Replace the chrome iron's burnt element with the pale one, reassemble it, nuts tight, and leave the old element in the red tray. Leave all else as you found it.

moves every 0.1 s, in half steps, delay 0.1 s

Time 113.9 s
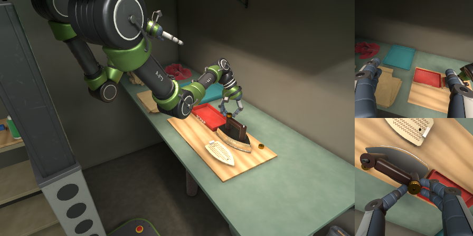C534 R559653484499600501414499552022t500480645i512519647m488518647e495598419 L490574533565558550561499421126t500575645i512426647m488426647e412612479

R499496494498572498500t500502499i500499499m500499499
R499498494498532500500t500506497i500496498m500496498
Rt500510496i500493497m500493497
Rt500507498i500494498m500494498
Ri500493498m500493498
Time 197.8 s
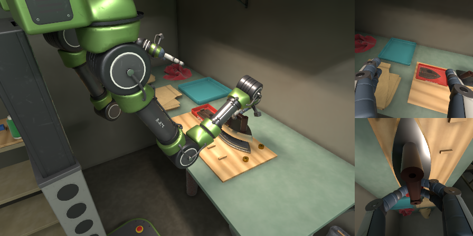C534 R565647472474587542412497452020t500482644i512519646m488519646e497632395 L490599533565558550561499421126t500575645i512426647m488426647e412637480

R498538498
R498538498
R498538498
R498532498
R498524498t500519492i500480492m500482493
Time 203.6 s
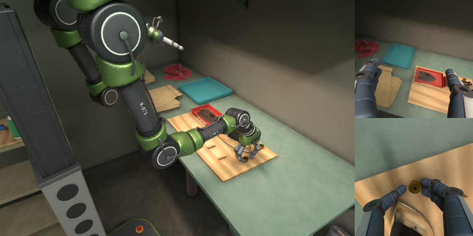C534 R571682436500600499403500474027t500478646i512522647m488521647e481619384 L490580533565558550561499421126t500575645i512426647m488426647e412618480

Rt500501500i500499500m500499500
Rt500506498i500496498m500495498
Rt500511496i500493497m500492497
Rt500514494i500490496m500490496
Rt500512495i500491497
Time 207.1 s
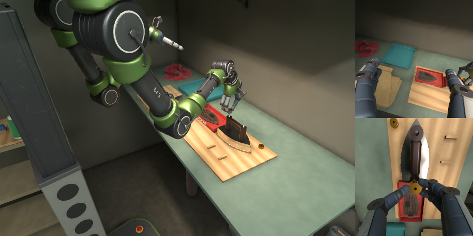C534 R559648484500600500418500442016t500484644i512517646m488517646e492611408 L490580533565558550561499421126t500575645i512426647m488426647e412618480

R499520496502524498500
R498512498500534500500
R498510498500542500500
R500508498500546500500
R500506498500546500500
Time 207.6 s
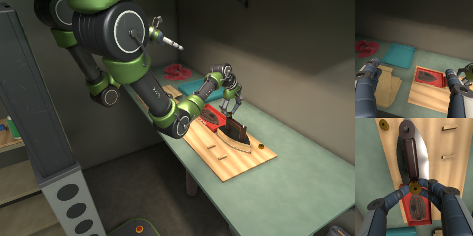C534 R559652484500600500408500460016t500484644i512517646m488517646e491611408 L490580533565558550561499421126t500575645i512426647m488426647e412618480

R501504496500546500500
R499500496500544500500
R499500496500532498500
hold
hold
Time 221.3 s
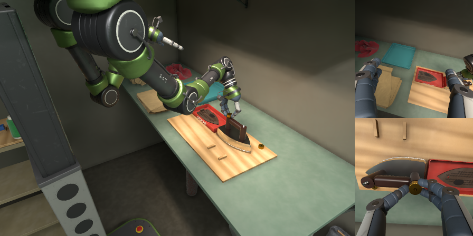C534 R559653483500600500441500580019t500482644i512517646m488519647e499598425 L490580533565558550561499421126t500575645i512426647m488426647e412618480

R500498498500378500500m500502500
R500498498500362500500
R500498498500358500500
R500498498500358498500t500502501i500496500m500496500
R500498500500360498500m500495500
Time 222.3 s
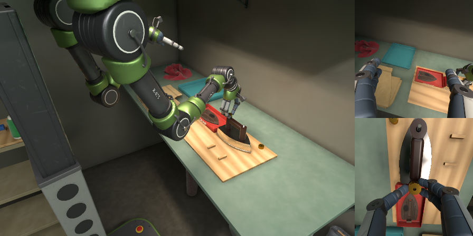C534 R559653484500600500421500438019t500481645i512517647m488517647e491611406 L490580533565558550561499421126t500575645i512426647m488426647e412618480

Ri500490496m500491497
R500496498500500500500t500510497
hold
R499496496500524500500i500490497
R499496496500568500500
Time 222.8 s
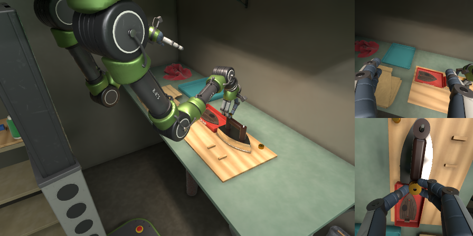C534 R559653484500600500422500437016t500483644i512516646m488517646e491612406 L490580533565558550561499421126t500575645i512426647m488426647e412618480

R499496496500608500500
R499496496500630500500
R501498496500638500500
R501498496500642498500
R501496496500642498500
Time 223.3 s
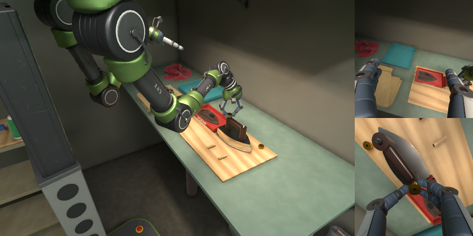C534 R559653483499600500401499512016t500483645i512515646m488517646e492608413 L490580533565558550561499421126t500575645i512426647m488426647e412618480

R501496496500642498500
R501496496498616498500t500505498i500495498m500496498
R501496496498574500500t500501500i500499500m500500501
R503496496498510500500t500498500i500501500m500501500
R502498498500442500500t500497500i500502500m500502500
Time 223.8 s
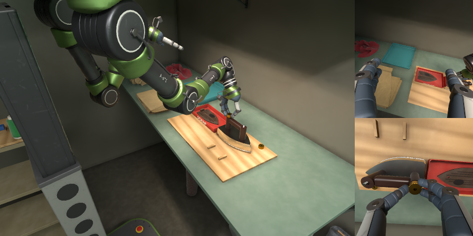C534 R559653483500600500441500581018t500482645i512517647m488518647e499598425 L490580533565558550561499421126t500575645i512426647m488426647e412619480

R500498498502392500500t500496500i500502499m500503499
R500498498500368500500
R500498498500360500500t500499500m500501500
R500498498500358498500t500499500i500503500m500501500
R500498500502358498500t500504501i500496501m500496501
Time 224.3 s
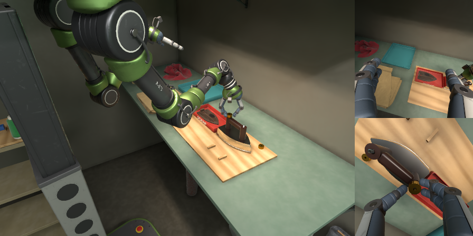C534 R559653483499600500401499514025t500479645i512519646m488521646e494606416 L490580533565558550561499421126t500575645i512426647m488426647e412618480

R498498500502360498500i500496501
R500498500503384496500m500496500
R500498498503428496500t500501499i500499499m500499499
R500498498502492498500t500506497i500496498m500497498
R501498496500558500500t500510496i500492497m500493498
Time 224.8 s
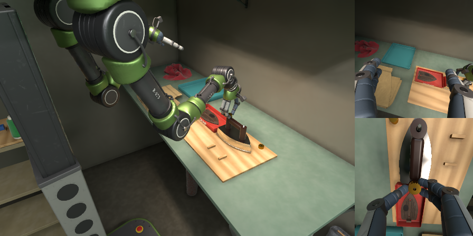C534 R559653484500600500421500438020t500481646i512517647m488518646e491611406 L490580533565558550561499421126t500575645i512426647m488426647e412618480

R501498496500606500500t500512495i500490496m500491497
R499498496500632500500t500511496
R501498496500640498500t500511496m500491497
R501496496500642498500i500492497
R501496496500642498500
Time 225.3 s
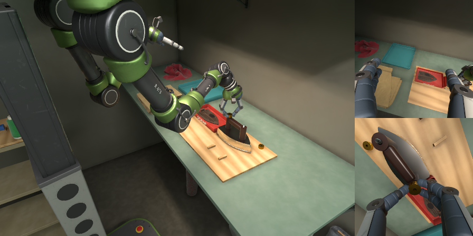C534 R559653483499600500401499513016t500483645i512515646m488517646e493608413 L490580533565558550561499421126t500575645i512426647m488426647e412618480

R500496498498642498500
R501496496498616498500t500506498i500496499m500495499
R501496496498574500500t500499500i500499500m500500501
R503496496500510500500t500498500i500501500m500501500
R502498498500442500500t500497500i500502499m500502499
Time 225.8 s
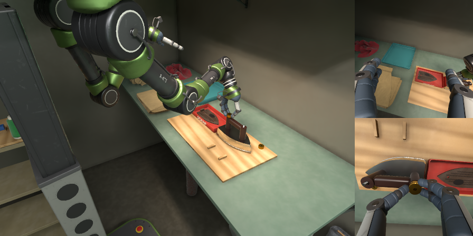C534 R559653483500600500441500581018t500482645i512517646m488518647e499598425 L490580533565558550561499421126t500575645i512426647m488426647e412618480

R502498498500392500500t500497500i500502499m500503499
R500498498500368500500
R500498498500360500500t500499500m500501500
R498498498500360498500
R500498498500360498500t500503501i500497501m500496501
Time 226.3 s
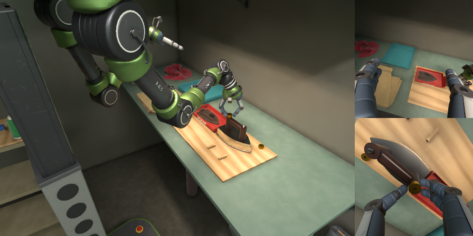C534 R559653484499600500401499514024t500479645i512519646m488521646e494606416 L490580533565558550561499421126t500575645i512426647m488426647e412618480

R498498500500360498500
R502498500503384496500t500504501i500497501m500496501
R500498500503428496500t500502499i500499500m500499499
Rt500506497i500496498m500496498
Rt500510495i500491496m500492496
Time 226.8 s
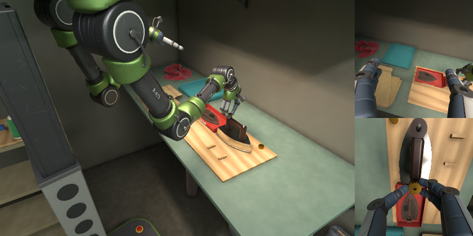C534 R559653484500600500421500438019t500482646i512518647m488518647e491611407 L490580533565558550561499421126t500575645i512426647m488426647e412618480

Rt500511496i500490496m500491497
Rt500511496m500491497
R501496496500506500500
R501496496500544500500
R501496496500588500500
R499496496500622500500
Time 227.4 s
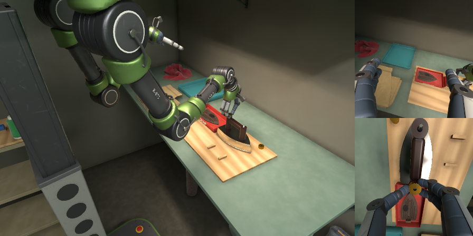C534 R559653484500600500419500442016t500483644i512516646m488517646e491611407 L490580533565558550561499421126t500575645i512426647m488426647e412618480

R499496496500636500500
R499496496500642498500
R499496496500642498500
R499496496500642498500
R501496496500634498500t500508498i500493498m500493498
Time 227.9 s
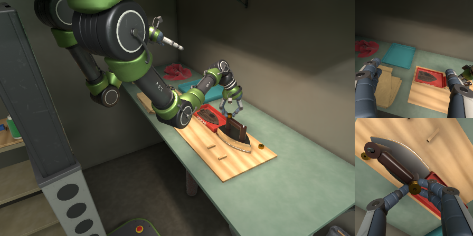C534 R559654483499600500406499533016t500483644i512516646m488516646e494605417 L490580533565558550561499421126t500575645i512426647m488426647e412618480

R501496496498596498500t500503499i500498499m500498499
R501496496498544500500t500499500i500501500m500501500
R500498498500474500500t500498500i500502500m500502500
R500498498500414500500t500497500i500502500m500502500
R500498498500378500500m500502500
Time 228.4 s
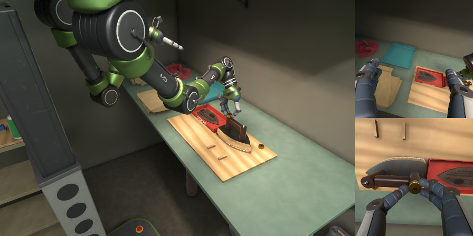C534 R559653483500600500437500578020t500482645i512518646m488518646e499598425 L490580533565558550561499421126t500575645i512426647m488426647e412619479

R501498496500364500500
R500498498500360498500t500499500i500501500
R500498498500358498500t500503500i500497500m500496500
R500498500500358498500i500496500
R500498500501368496500i500496500m500496500
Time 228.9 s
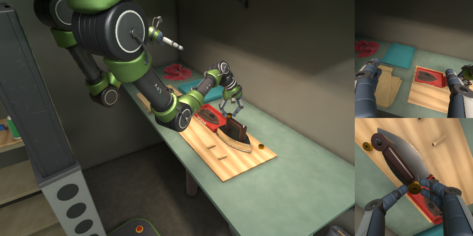C534 R559653484499600500400499494023t500480645i512519646m488520646e492608412 L490580533565558550561499421126t500575645i512426647m488426647e412618480

R500496500503406496500t500501500i500499500m500499500
R500496498503458496500t500506498i500496499m500497499
R501498496502528500500t500510496i500492497m500493497
R501500494500584500500t500511495i500491496m500491496
R501498494500620500500t500511496i500490497m500490497
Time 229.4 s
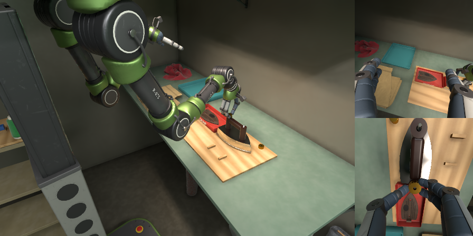C534 R559653484500600500418500443018t500482645i512517647m488517646e491611407 L490580533565558550561499421126t500575645i512426647m488426647e412618480

R501498494500636500500i500491497
R501498494500640498500
R499498494500642498500
R499498494498642498500
R499498494498634500500t500508498i500493498m500493498
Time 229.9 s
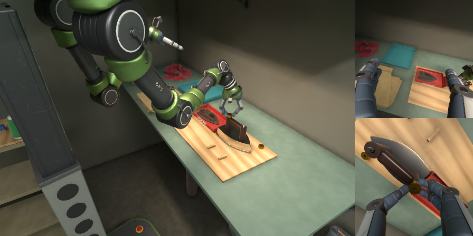C534 R559653484499600501405499533016t500483644i512516646m488516646e494605417 L490580533565558550561499421126t500575645i512426647m488426647e412618480

R499496494498596500500t500503499i500498499m500498499
R501496496498544500500t500499500i500501500m500501500
R501498496500474500500t500498500i500502500m500502500
R500498498500414500500t500497500i500502500m500503500
R500498498500378500500m500502500
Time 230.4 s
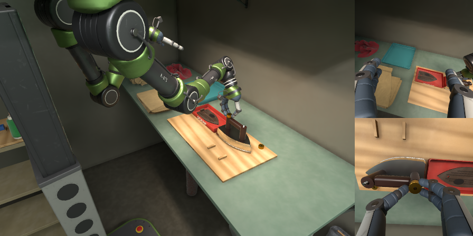C534 R559653483500600500437500578020t500481645i512518647m488518647e499598425 L490580533565558550561499421126t500575645i512426647m488426647e412619479

R500498498500364498500t500499500
R500498498500360498500i500502500m500501500
R500498498500360498500t500502501i500496500m500496500
R500498500502358498500t500503501i500495500m500495500
R500498500503366496500t500503501
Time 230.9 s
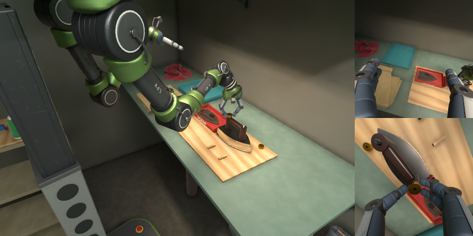C534 R559653484499600499400499494023t500480645i512520647m488519647e492608413 L490580533565558550561499421126t500575645i512426647m488426647e412618480

R500496498503406496500t500502499i500499499m500499499
R500496498503450496500t500506497i500496498m500496498
Rt500511495i500492496m500492496
Ri500491497
R500496498t500511496i500491497m500491497
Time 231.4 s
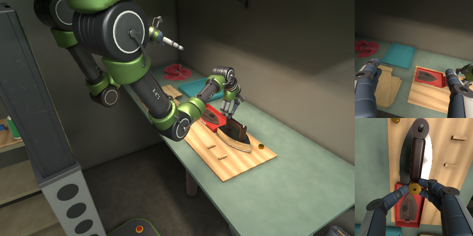C534 R559653484500600500423500437017t500482645i512516646m488516646e491612406 L490580533565558550561499421126t500575645i512426647m488426647e412618480

Rt500507498i500494499m500494499
R500496498500524500500
R499496496500568502500m500493498
R499498496500608500500i500494498
R501498496500630500500
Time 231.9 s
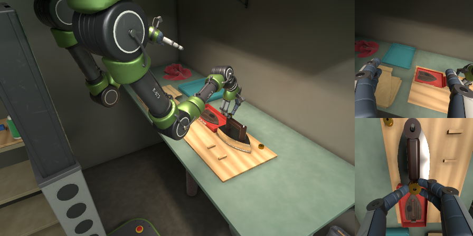C534 R559653484499600500411499455017t500482645i512516646m488517647e491611407 L490580533565558550561499421126t500575645i512426647m488426647e412618480

R501498496500638498500
R501496496500642498500
R501496496500642498500
R500498498500642498500i500495498
R501496496498618498500t500504499i500497499m500497499
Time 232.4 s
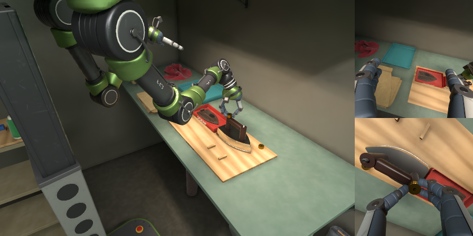C534 R559654483499600501414499551017t500482645i512516646m488516646e495604419 L490580533565558550561499421126t500575645i512426647m488426647e412618480

R501496496498574500500t500499500i500499500m500500501
R501496496498508500500t500498500i500501500m500501500
R502498498500442500500t500497500i500502500m500502500
R500500498500392500500t500497500i500503499m500503499
R500498498500368500500t500497500
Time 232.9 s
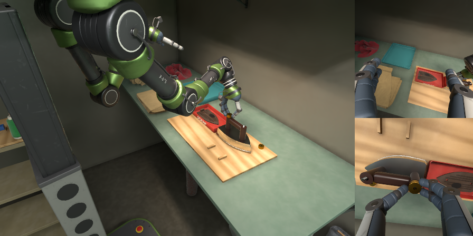C534 R559653484500600500427500568022t500480645i512519647m488519647e499599424 L490580533565558550561499421126t500575645i512426647m488426647e412618480

R500498498500360500500t500499500
R500498498500360498500t500499500i500502500m500502500
R500498500502360498500t500504500i500497500m500496500
R498498500502360498500
R500498500502384498500
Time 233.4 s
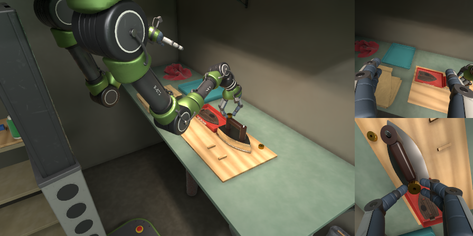C534 R559653484499600499404499474023t500480645i512520646m488520646e492609411 L490580533565558550561499421126t500575645i512426647m488426647e412618480

R500498498503428496500t500499500i500496500m500496500
R500498498502492498500t500501500i500501500m500499500
R501498496500558500500t500505498i500497499m500496498
R501498496500606500500t500510497i500494498m500493498
R501498496500630500500t500508497
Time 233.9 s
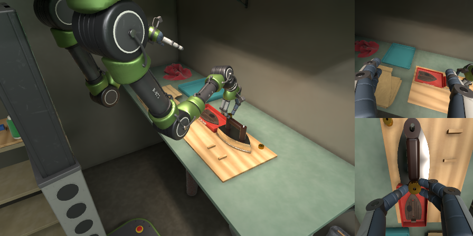C534 R559653484499600500411499455019t500482645i512517646m488517646e491611407 L490580533565558550561499421126t500575645i512426647m488426647e412618480

R501498496500638498500
R501498496500642498500m500493498
R501498496498642498500t500507498
R499498496498642498500
R501496496498616498500t500504499i500498500m500496499
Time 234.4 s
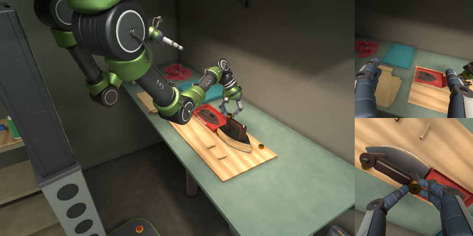C534 R559654483499600501414499551017t500483644i512516646m488517647e495604419 L490580533565558550561499421126t500575645i512426647m488426647e412618480

R501496496498574498500t500500499i500499500m500500501
R501498496500510500500t500499500i500501500m500502500
R500498498500442500500t500497500i500503500m500503500
R500498498500392500500
R500498498500368500500t500498500
